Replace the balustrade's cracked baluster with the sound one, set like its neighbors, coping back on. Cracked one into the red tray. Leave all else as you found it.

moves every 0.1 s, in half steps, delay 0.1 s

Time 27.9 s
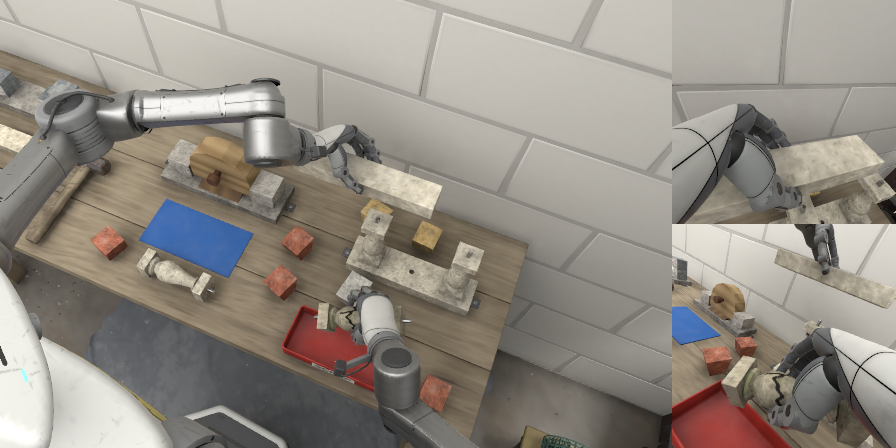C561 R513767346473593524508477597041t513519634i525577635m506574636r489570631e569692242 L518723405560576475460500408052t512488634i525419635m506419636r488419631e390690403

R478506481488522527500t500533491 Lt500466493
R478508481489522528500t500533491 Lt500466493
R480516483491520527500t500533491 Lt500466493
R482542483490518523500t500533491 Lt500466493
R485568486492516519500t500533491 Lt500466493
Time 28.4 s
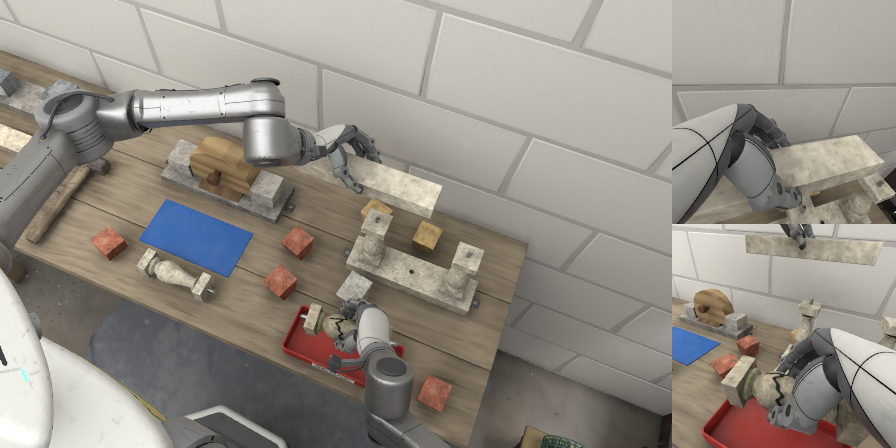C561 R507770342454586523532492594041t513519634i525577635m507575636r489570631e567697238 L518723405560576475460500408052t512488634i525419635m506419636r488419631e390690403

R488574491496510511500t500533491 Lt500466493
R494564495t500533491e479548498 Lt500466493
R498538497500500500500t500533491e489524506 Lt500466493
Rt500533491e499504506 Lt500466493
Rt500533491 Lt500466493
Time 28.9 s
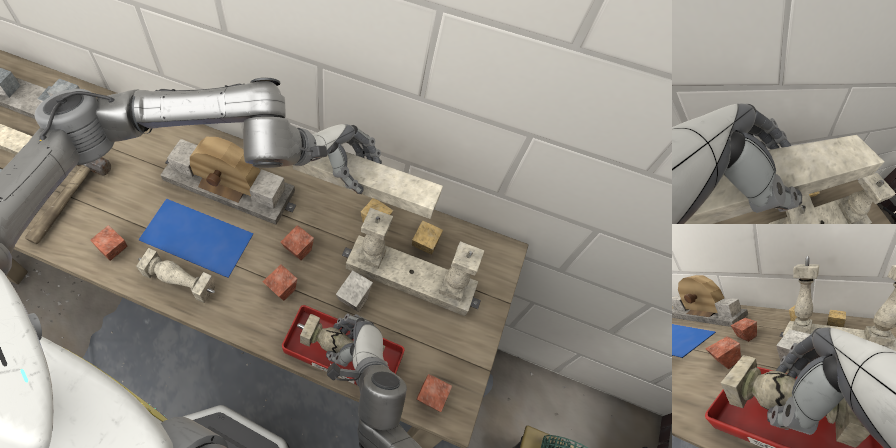C561 R505786340447582523539500592041t513519634i525577635m507575636r489570631e561711236 L518723405560576475460500408052t512488634i525419635m506419636r488419631e390690403

Rt500533491 Lt500466493
Rt500533491 Lt500466493
Rt500533491 Lt500466493
Rt500533491 Lt500466493
R496496498t500533491 Lt500466493
Rt500533491 Lt500466493
Rt500533491 Lt500466493
Rt500533491 Lt500466493m501511497
R498498497t500533491 Lt500466493
R499506496500500497500t500533491 Lt500466493
R504520495501500494500t500533491 Lt500466493
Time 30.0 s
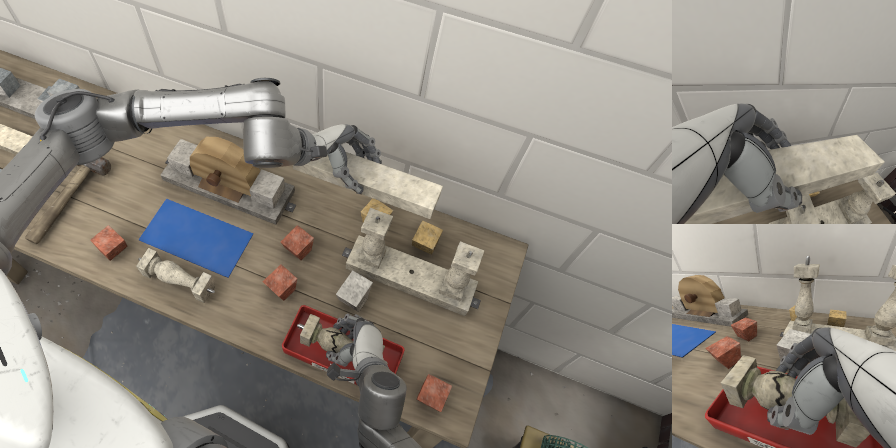C561 R505786340447582523539500592041t513519634i525577635m507575636r489570631e561711236 L518723405560576475460500408052t512488634i525419635m507419636r488419631e390690403

R504530495501500494500t499533491 Lt500466493
R502532496501502494500t499533491 Lt500466493
R498534497t499517497i499490498m500494498r500499500 Lt500466493
R499534498t500501500i500499500m500499500r500499500 Lt500466493
R498524497t500499500i500501500m500501500r500501500 Lt500466493m499511497
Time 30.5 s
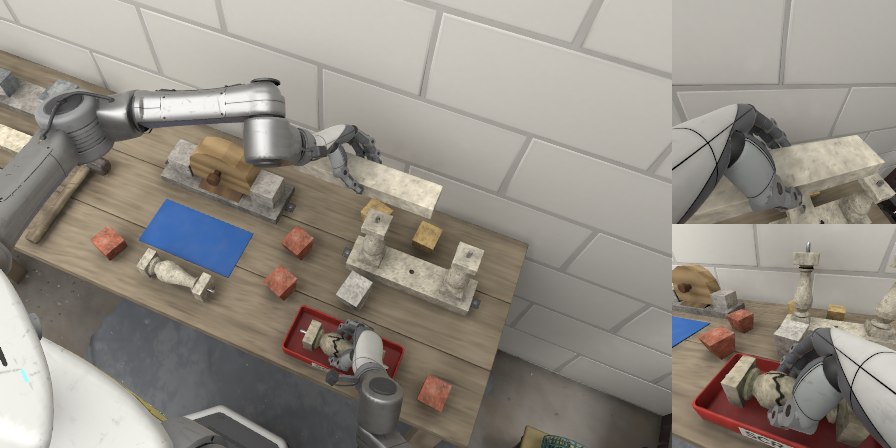C561 R506794340451584524540498592041t513519634i525578635m507575636r489570631e557717234 L518723405560576475460500408052t512488634i525419635m508419636r488419631e390690403

R498508497 Lt500466493
R499502498t500501500i500502500m500501500r500502500 Lt500466493
Rt500500499i500502500m500501500 Lt500466493
Rt500497499i500505500m500505499r500505500 Lt500466493
Rt499495499i500507500m500510499r500511500 Lt500466493
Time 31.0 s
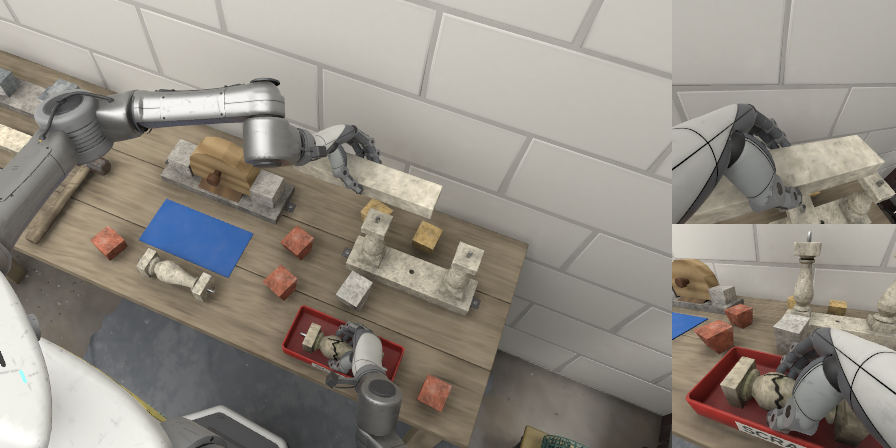C561 R506797340451584524540498592047t513516634i525580635m507577636r489572631e556720234 L518723405560576475460500408052t512488634i525419635m507419636r488419631e390690403

Rt499496500r500511500 Lt500466493
Rm500510500r500510500 Lt500466493
Rm500510501r500506500 Lt500466493
Rt499494501m499510501r500505500 Lt500466493
Rm499510501r500505500 Lt500466493
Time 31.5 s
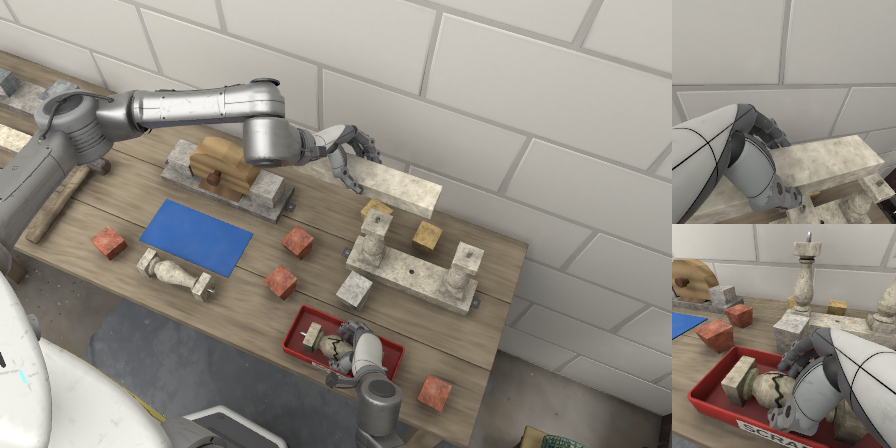C561 R506797340451584524540498592050t513518633i525586635m507582635r489584631e556720234 L518723404560576475460500408052t512488634i525419635m507419636r488419631e390690403

Rt499492501m499511501 Lt500466493
R496500498t498490500r499505500 Lt500466493
R496478498t498489500m500510500e516478511 Lt500466493
R496450498t498487500e528456514 Lt500466493
R494426499t498490500e535440516 Lt500466493
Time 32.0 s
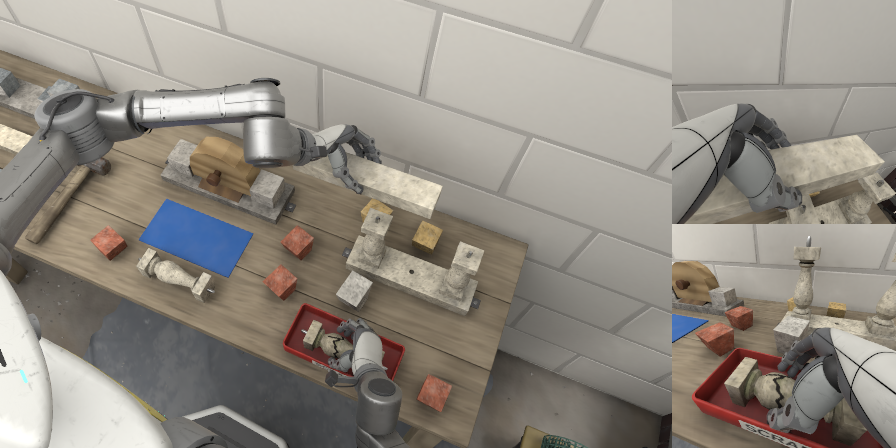C561 R506794340451584524540498592059t512513634i525586635m506591635r488589631e557718234 L518723405560576475460500408052t512488634i525419635m507419636r488419631e390690403

R487414502t500499500m500496500r501498500e536436521 Lt500466493
R465422514t501506500m500493500 Lt500466493
R438440527t500502500i500505500m500499500r501503500 Lt500466493
R413464538r500504500 Lt500466493
R400484543500500503500t500499500e484550585 Lt500466493
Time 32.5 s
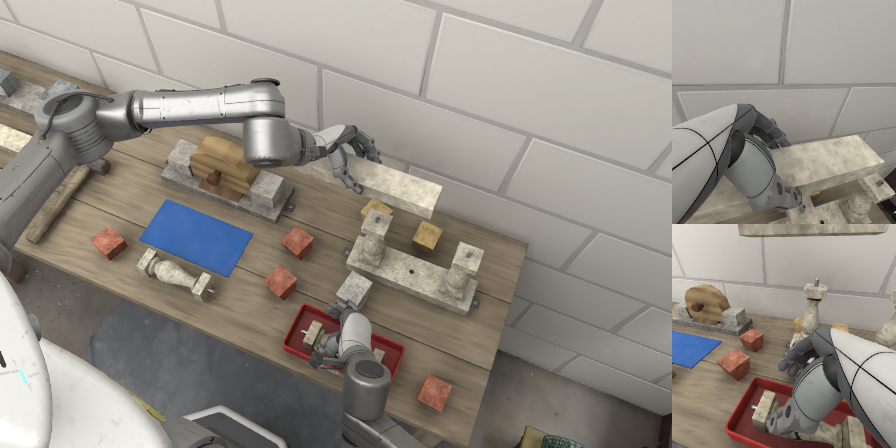C561 R497775344451584524540498592062t512511634i525589636m506589635r489590631e563707241 L518723405560576475460500408052t512488634i525419635m507419636r488419631e390690403

R394494545e473560593 Lt500466493
R395496544e464562595 Lt500466493
R395496544e454562595 Lt500466493
R395496547500500500500e444560595 Lt500466493
R397496546e438554594 Lt500466493
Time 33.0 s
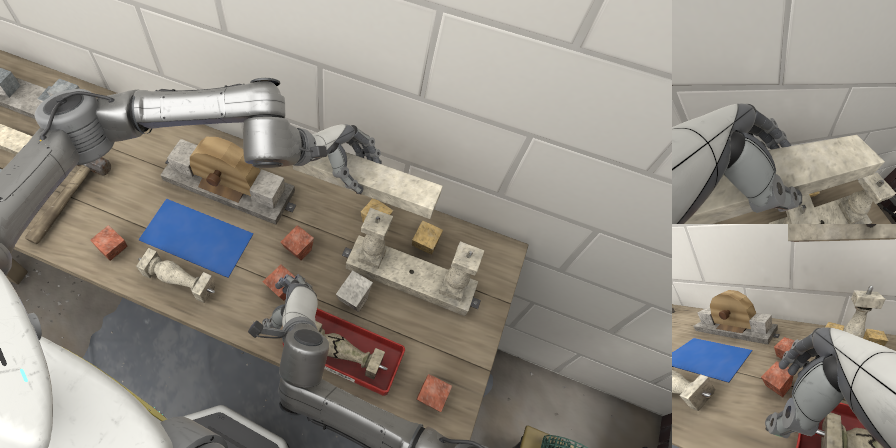C561 R470773357450583523540499592065t512511634i525591635m506592635r489592631e555724264 L518723405560576475460500408052t512488634i525419635m507419636r488419631e390690403

R397496546501500502500e433548591 Lt500466493
R397496546e428542590 Lt500466493
R395496544e421536587 Lt500466493
R398496544500502500500e417530583 Lt500466493
R397496546498502501500e412526576 Lt500466493
